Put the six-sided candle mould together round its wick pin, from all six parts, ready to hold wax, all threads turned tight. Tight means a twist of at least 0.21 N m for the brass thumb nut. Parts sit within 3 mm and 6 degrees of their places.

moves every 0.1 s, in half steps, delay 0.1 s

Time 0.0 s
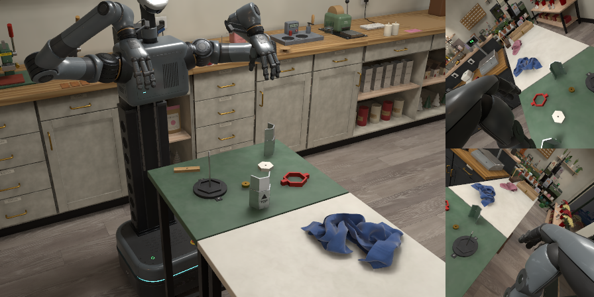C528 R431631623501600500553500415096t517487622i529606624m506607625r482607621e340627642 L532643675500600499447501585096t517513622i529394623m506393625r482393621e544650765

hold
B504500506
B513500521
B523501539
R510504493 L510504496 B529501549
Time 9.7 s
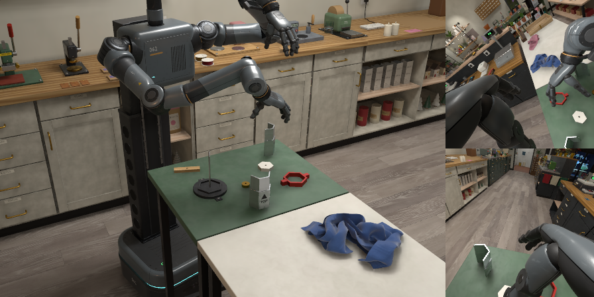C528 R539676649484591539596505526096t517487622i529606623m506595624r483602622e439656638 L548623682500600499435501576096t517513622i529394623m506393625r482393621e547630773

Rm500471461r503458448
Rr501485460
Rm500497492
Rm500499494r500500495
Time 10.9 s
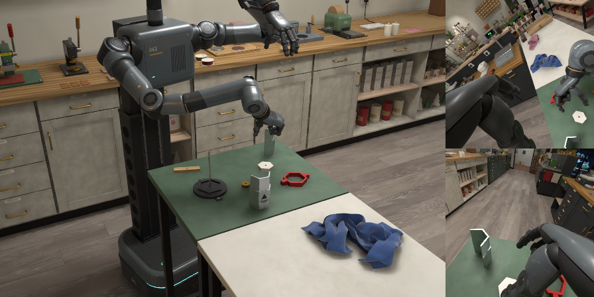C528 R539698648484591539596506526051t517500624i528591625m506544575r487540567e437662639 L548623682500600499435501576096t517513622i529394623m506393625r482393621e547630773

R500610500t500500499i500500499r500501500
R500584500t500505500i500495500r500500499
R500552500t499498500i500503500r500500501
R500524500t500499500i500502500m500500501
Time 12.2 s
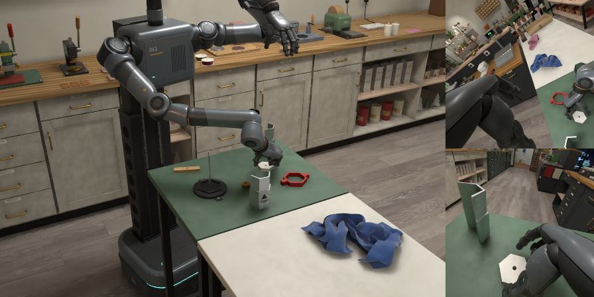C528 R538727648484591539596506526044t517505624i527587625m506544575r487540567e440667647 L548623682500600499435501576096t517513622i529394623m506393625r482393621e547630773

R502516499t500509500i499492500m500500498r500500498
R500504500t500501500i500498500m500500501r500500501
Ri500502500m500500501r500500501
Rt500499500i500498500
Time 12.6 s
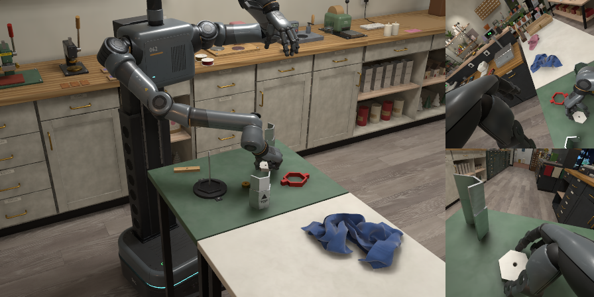C528 R538730648484590540597506525037t517509624i527582625m506544574r487540566e441666648 L548623682500600499435501576096t517513622i529394623m506393625r482393621e547630773

Rt500503500i500495500
Ri500495500
Rt500504500i500495500
Rt500503500i500495500
Rt500498500i500499500
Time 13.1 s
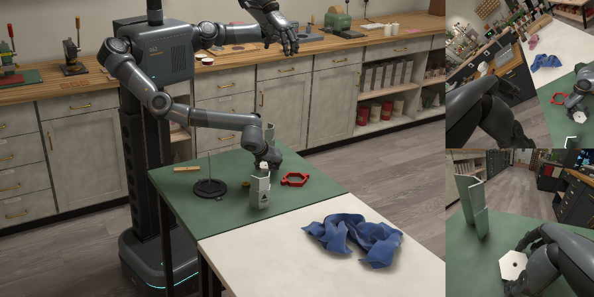C528 R538730648484590540597506525034t517511624i526578625m506544575r487540567e441667648 L548623682500600499435501576096t517513622i529394623m506393625r482393621e547630773

Rt500504500i500495499m500500499r500500499
Rt500511499i499489498m500500497r500500497
Rt501517498i499485497
R500500500m500500497r500500497
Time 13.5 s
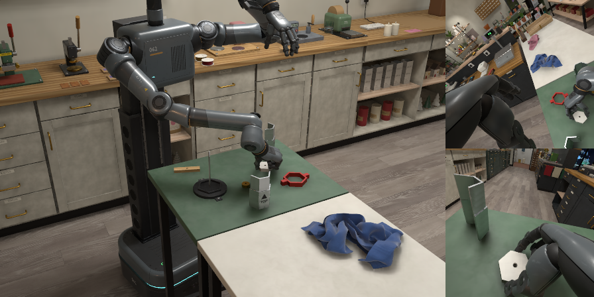C528 R538730648484590540597506525032t516511624i526576625m506544573r487540565e441667648 L548623682500600499435501576096t517513622i529394623m506393625r482393621e547630773

Rt502517498i499484497m500500497r500500497
Rm500500497r500500497
Rm500500497r500500497
R500496500m500500497r500500497
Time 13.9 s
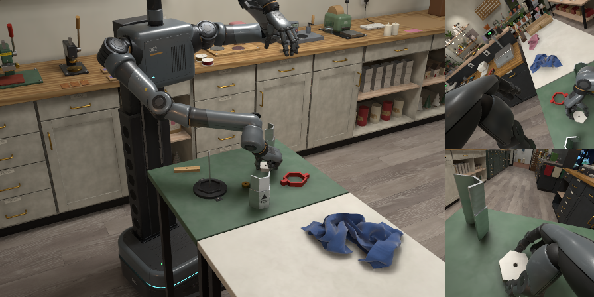C528 R538730648484590540597506525031t516512623i526576625m506544569r487540561e441666648 L548623682500600499435501576096t517513622i529394623m506393625r482393621e547630773

R500482500
R497460500502502499500t504516498m500500497r500501498
R490426493502506499500
R479398485500512500500e447506452
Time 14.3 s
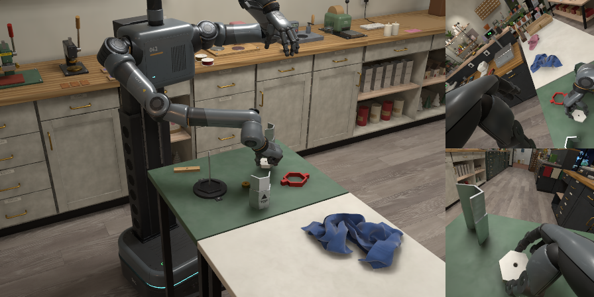C528 R538724648485590540597506524031t516512623i526576625m506544566r487541558e439667647 L548623682500600499435501576096t517513622i529394623m506393625r482393621e547630773

R461388474500516500500m500501498r500501498
R443394463501520502500
R427406449501522502500
R418420439501522502500
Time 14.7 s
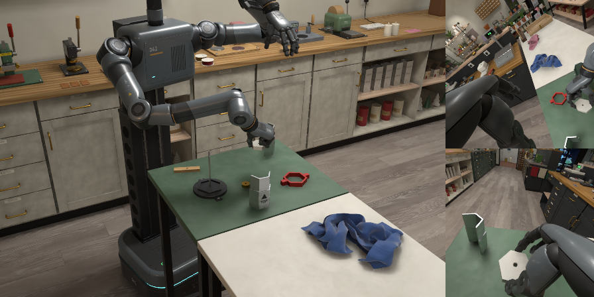C528 R529701641490591541599506511032t517512623i526576625m506545564r486542556e426669636 L548623682500600499436501576096t517513622i529394623m506393625r482393621e547630773

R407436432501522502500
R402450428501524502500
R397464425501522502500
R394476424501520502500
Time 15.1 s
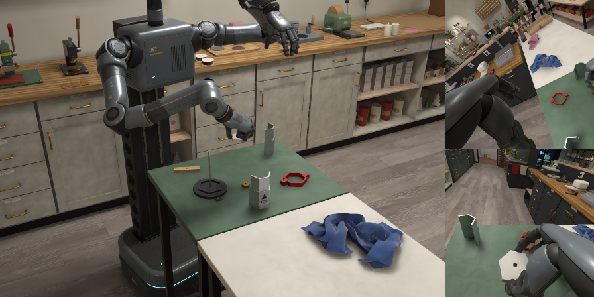C528 R509688627497591542600506493032t517512623i526576625m506545564r486542556e406670629 L548623682500600499436501576096t517513622i529394623m506393625r482393621e547630773

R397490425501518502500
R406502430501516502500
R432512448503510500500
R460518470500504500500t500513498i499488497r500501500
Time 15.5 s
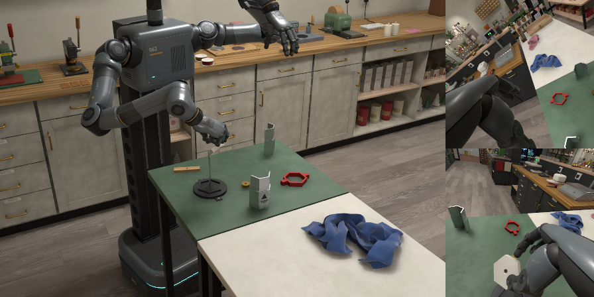C528 R488686612503591542598506480014t519524622i525564623m506545564r486542556e387671627 L548623682500600499436501576096t517513622i529394623m506393625r482393621e547630773

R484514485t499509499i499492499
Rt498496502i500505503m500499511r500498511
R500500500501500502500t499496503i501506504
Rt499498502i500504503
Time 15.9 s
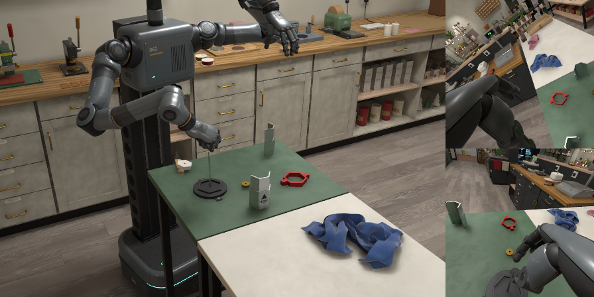C528 R485688609503591542598506479006t517529622i525560623m506544569r487541562e383672628 L548623682500600499435501576096t517513622i529394623m506393625r482393621e547630773

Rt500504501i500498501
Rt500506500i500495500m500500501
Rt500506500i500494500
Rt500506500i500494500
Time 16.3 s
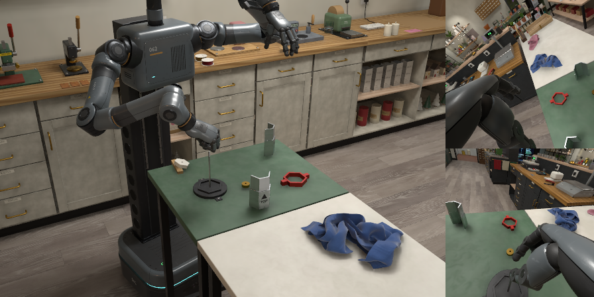C528 R485688609503590543598507479003t517532624i525559625m506544575r487540567e383671628 L548623682500600499435501576096t517513622i529394623m506393625r482393621e547630773

Rt500505500i500494500
Rt500505500i500494500
R497498502t499497500i500503500
R491496514501496502500t500491500i501511500
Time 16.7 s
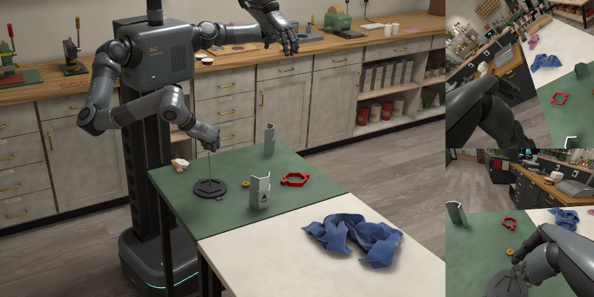C528 R485688609503590543598507479000t517538624i524553626m506544575r487540567e383671628 L548623682500600499435501576096t517513622i529394623m506393625r482393621e547629773

R480498530502488503500t500485500i502519500
R463510555503478508500t500482500i502519500
R452522576504466512500t500481500i502518500
R448534584505456514500t500481500i502517500
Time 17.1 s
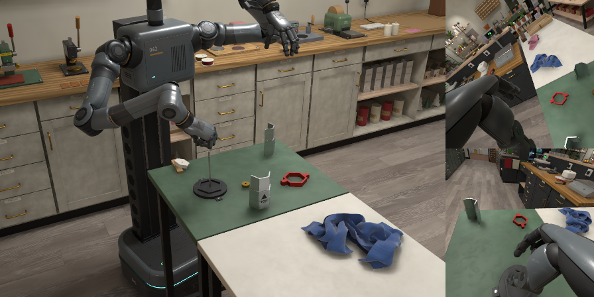C528 R479689618494590544599511491020t517521624i526572625m506544575r487540567e380672629 L548623682500600499435501576096t517513622i529394623m506393625r482393621e547629773

R451542581506452515500t500485500i501514500
R454550579503450518500
R456554575502448519500
R459562573502450519500
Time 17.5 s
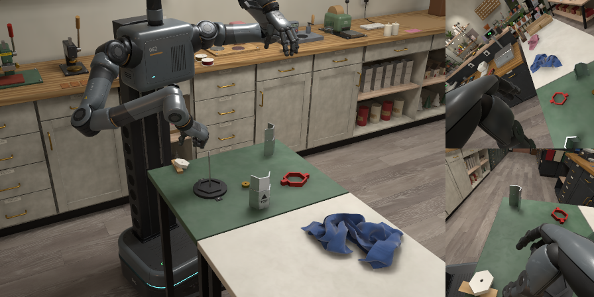C528 R467699635469586539594522527045t517504624i527588625m506544575r487540567e377673631 L548623682500600499435501576096t517513622i529394623m506393625r482393621e547629773

R461570569500452517500
R467580559499456516500
R475582546497462512500
R485568526499474508500
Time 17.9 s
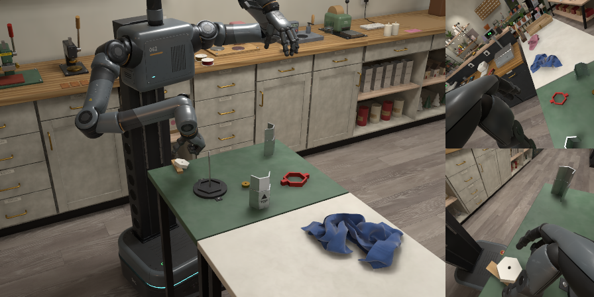C528 R459715648447581525576533557047t517503624i527589625m506544575r487540567e379676632 L548623682500600499435501576096t517513622i529394623m506393625r482393621e547629773

R496546511498486504500
R500522503
R500506500500500500500
hold
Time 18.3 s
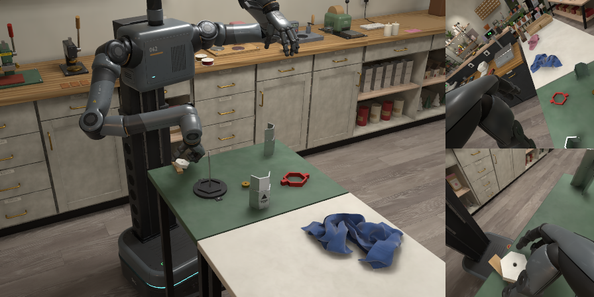C528 R457723650442579518569536563047t517503624i527589625m506544575r487540567e382678633 L548623682500600499435501576096t517513622i529394623m506393625r482393621e547629773

hold
R502508503i500499500
R505518506500502500500t500502500i500497500
R501522504
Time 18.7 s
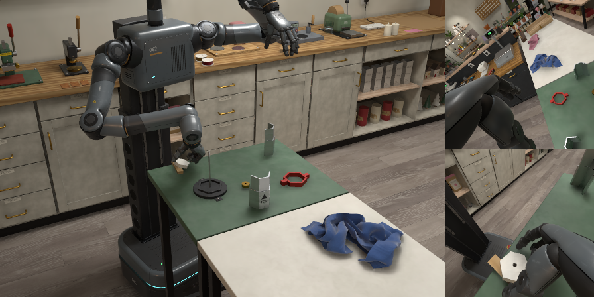C528 R458724651442579519569535563046t517503624i527588625m506544575r487540567e382678634 L548623682500600499435501576096t517513622i529394623m506393625r482393621e547629773

R496520501
R496514501t500502500
Rt500499500
Rt500505500i500495500m500500499r500500498
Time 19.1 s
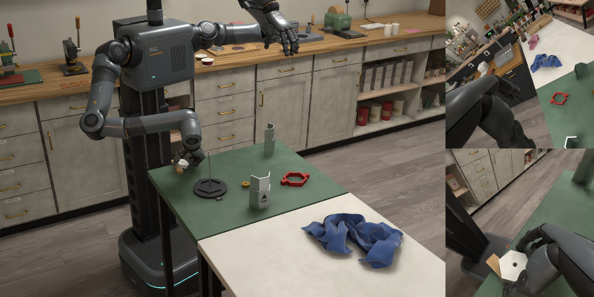C528 R457728651442579519570535563043t517505624i527585625m506544575r487540567e382679635 L548623682500600499435501576096t517513622i529394623m506393625r482393621e547629773

R499502498t500509500i499491499m500500497r500500497
Rt501513500i499487499r500500497
Rt501515499i499486498m500500497r500500497
Rt501515498i499486498m500500497r500500497
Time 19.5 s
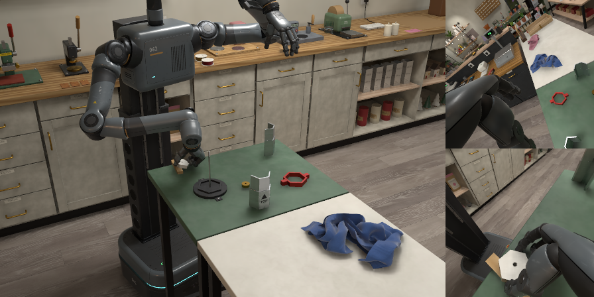C528 R457728651442579519570535563032t517512624i526578625m506544572r487541564e382679635 L548623682500600499435501576096t517513622i529394623m506393625r482393621e547630773

Rt501515498i499486498m500500497r500500497
Rt502515498i499485497m500500497r500500497
Rm500500497r500500497
Rm500500497
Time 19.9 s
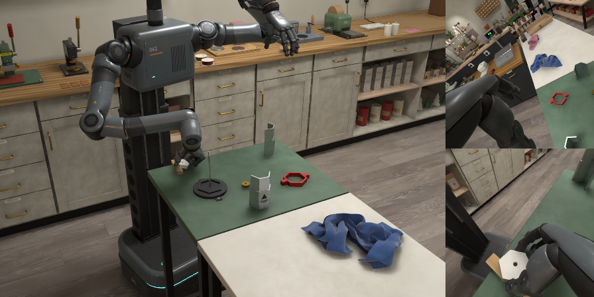C528 R457728651442579519570535562031t516513624i526578625m506544568r487541560e382679635 L548623682500600499435501576096t517513622i529394623m506393625r482393621e547629773

Rm500500497r500501498
R500496500
R500484500m500501498r500501498
R500464500500504497500
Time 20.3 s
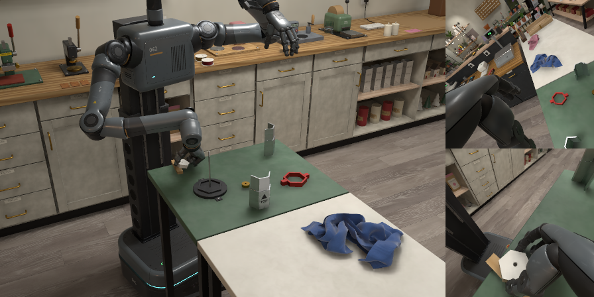C528 R457727651442579519570535562031t516513624i526577625m506544565r487542558e382679635 L548623682500600499435501576096t517513622i529394623m506393625r482393621e547629773

R502434493501514494500
R505410486502524493500
R510400473503532490500
R519402461503538488500
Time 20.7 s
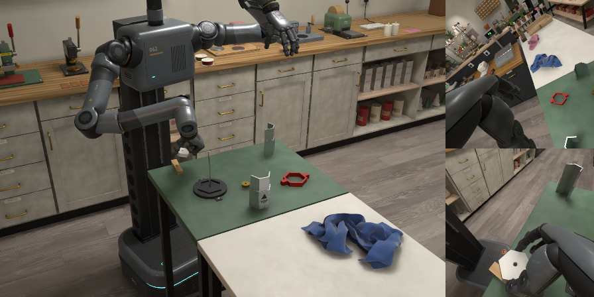C528 R459712649449582527579532553031t516513624i526577625m506545564r487542557e379676633 L548623682500600499435501576096t517513622i529394623m506393625r482393621e547630773

R527410450504542485500
R535422439501546484500
R540436430499546486500
R544448425498544484500e506496495
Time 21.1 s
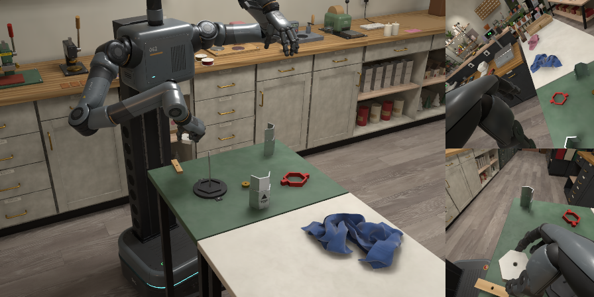C528 R466694638470586541594521525031t516513624i526577625m506545564r487542557e375672631 L548623682500600499435501576096t517513622i529394623m506393625r482393621e547630773

R549460419496544485500e513500498
R552472416496542485500e518498494
R554486415495538486500e524498492
R552500419494532489500
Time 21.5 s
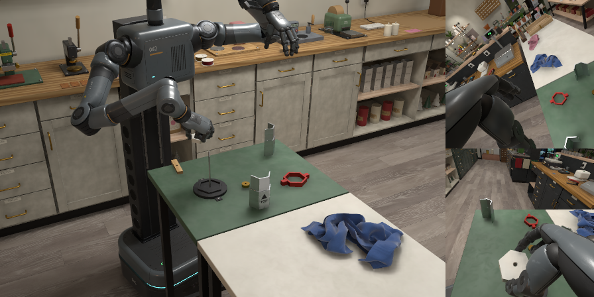C528 R477686620493589545599511493031t516513624i526577625m506545564r487542557e377671629 L548623682500600499435501576096t517513622i529394623m506393625r482393621e547629773

R539510441495520494500
R522518466498512497500t504515498m500500499r500501500
R508514487
R502506499
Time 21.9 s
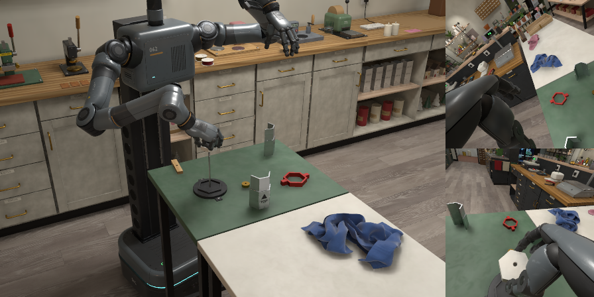C528 R485688609503590543598507479032t516513624i526577625m506545564r486542557e382671628 L548623682500600499435501576096t517513622i529394623m506393625r482393621e547630773

hold
hold
R500500500499500498500
R499504498
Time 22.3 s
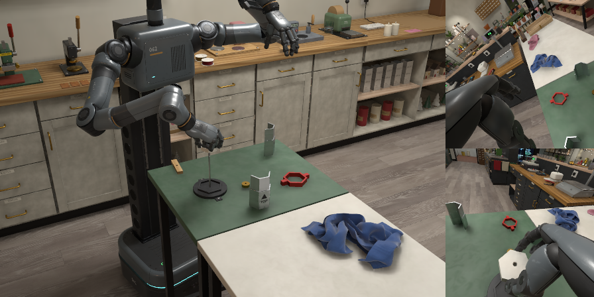C528 R485688609503590543598506479032t517513624i526577625m506545563r486543557e382672628 L548623682500600499435501576096t517513622i529394623m506393625r482393621e547630773

R497506500497498500500
R497508500
R499510498499498498500
R499510498
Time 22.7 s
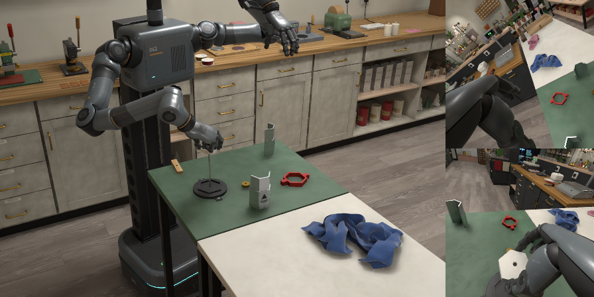C528 R484690609503591542598505480032t517513624i526577625m506545563r486543557e382672629 L548623682500600499435501576096t517513622i529394623m506393625r482393621e547630773

R500510500
R500508500
R500508500
hold
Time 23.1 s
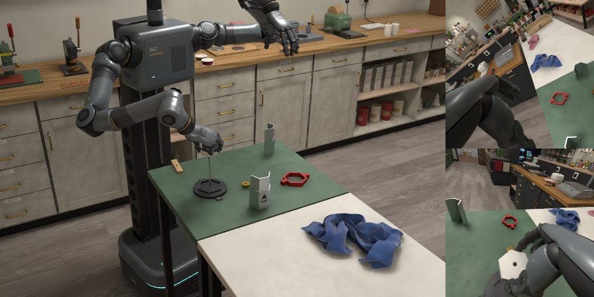C528 R484692609504591542598505480032t517513624i526577625m506545563r486543557e381673629 L548623682500600499435501576096t517513622i529394623m506393625r482393621e547630773

hold
hold
R500514500
R500532500
